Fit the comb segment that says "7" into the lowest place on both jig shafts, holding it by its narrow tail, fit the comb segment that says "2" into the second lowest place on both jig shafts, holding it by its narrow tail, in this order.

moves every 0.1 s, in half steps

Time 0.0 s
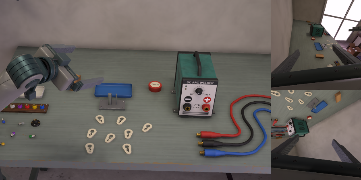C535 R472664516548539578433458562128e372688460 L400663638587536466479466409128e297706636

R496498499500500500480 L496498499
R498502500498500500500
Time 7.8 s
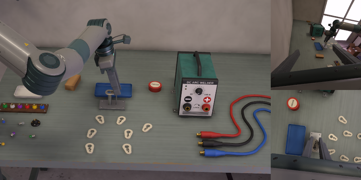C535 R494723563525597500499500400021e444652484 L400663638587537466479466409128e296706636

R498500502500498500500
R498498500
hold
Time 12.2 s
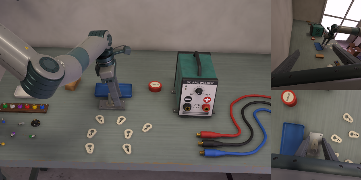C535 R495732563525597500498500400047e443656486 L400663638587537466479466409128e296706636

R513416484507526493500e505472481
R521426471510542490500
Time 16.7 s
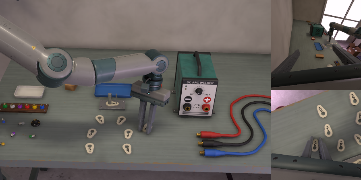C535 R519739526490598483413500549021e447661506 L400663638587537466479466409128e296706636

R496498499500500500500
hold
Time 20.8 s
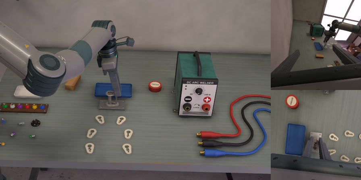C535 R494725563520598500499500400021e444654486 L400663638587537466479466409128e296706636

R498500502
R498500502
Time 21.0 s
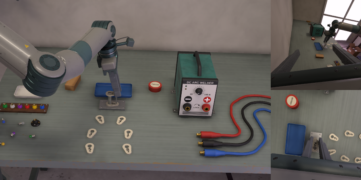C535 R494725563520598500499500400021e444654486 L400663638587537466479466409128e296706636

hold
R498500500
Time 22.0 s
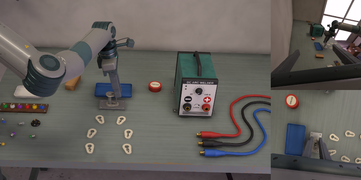C535 R495726563520598500499500400021e444654486 L400663638587537466479466409128e296706636

R496518499
R496524499
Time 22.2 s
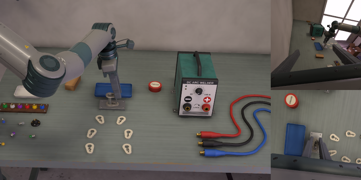C535 R494727563520598500499501400021e444655486 L400663638587537466479466409128e296706636

R498528500
R498528500
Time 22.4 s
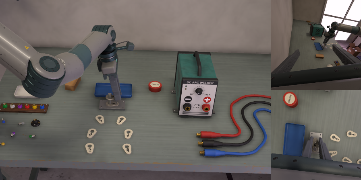C535 R494730563520598500499500400021e443656487 L400663638587537466479466409128e296706636

R498528500
R496526499
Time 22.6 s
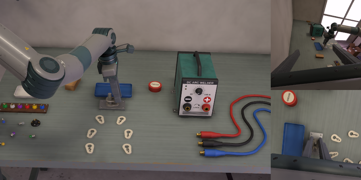C535 R495733563520598500499500400021e443657487 L400663638587537466479466409128e297706636

R496522499
R498516502
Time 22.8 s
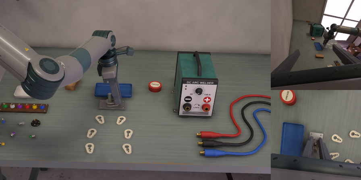C535 R494735563520598500499500400021e442658487 L400663638587537466479466409128e296706636

R498510502
hold
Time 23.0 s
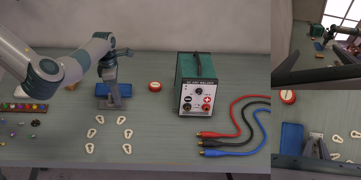C535 R494736563520598500499500400021e442658488 L400663638587537466479466409128e296706636

hold
hold
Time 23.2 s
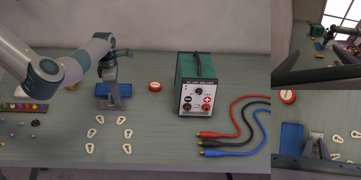C535 R494736563520598500499500400021e442659488 L400663638587537466479466409128e297706636

hold
R496498499
R496498499500500500525
hold
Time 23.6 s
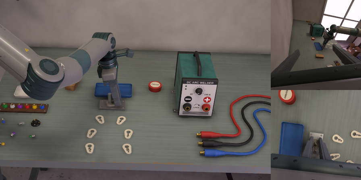C535 R494736563520598500499500400022e442659488 L400663638587537466479466409128e296706636

hold
R498498500
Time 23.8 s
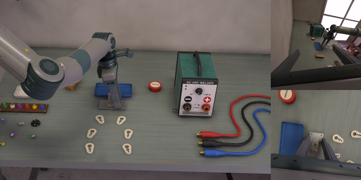C535 R494737563520598500499500400046e442659488 L400663638587537466479466409128e296706636

hold
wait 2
R498486500
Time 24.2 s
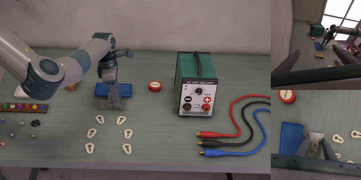C535 R494737563520598500499500400046e442659488 L400663638587537466479466409128e296706636

R498472500500500500515
R496440499e507482493
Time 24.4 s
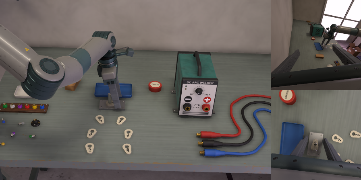C535 R494735563520598500499500400059e442658488 L400663638587537466479466409128e296706636

R490414498500500498524e511470486
R474396495503500494500e508456467
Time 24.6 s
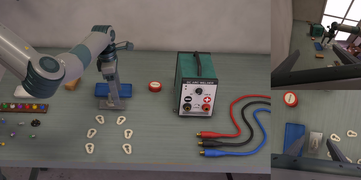C535 R494727563521598500499501400083e443656487 L400663638587537466479466409128e296706636

R455392490505500493522e503444450
R437398487510500490500e497436437
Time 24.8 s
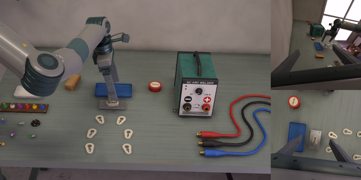C535 R490719562523597502499502400106e444651483 L400663638587537466479466409128e296706636

R427408485510498490522
R435432486508498491500
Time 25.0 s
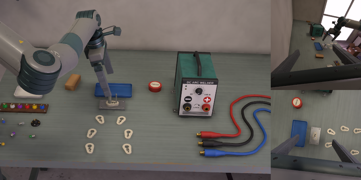C535 R485711561527596505500505400128e443646477 L400663638587537466479466409128e296706636

R453454492505498495500
hold
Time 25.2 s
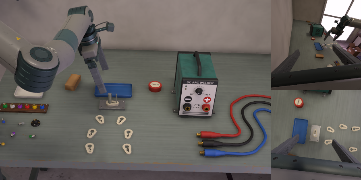C535 R481708560528596507500507400128e443641473 L399663638587537466479466409128e296706636

hold
R494494499
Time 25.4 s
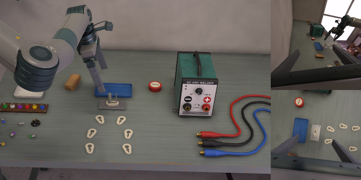C535 R481708560528596507500507400128e443640473 L400663638587537466479466409128e296706636

hold
hold
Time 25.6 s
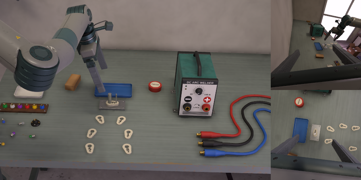C535 R481707560528596507500507400128e443640473 L400663638587537466479466409128e297706636

hold
hold
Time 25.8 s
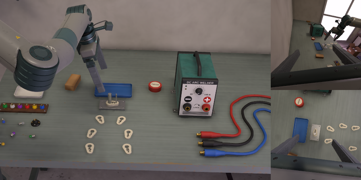C535 R480707560528596507500507400128e443640473 L400663638587537466479466409128e297706636

R498498500
hold
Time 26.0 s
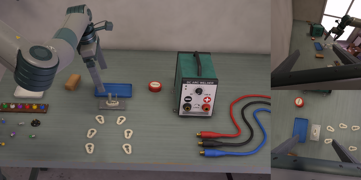C535 R480707560528596507500507400128e443640473 L400663638587537466479466409128e297706636

hold
hold
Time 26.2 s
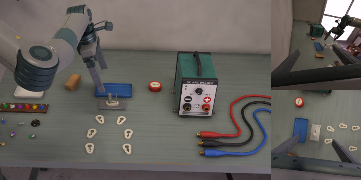C535 R481707560528596507500507400128e443640473 L400663638587537466479466409128e297706636

done
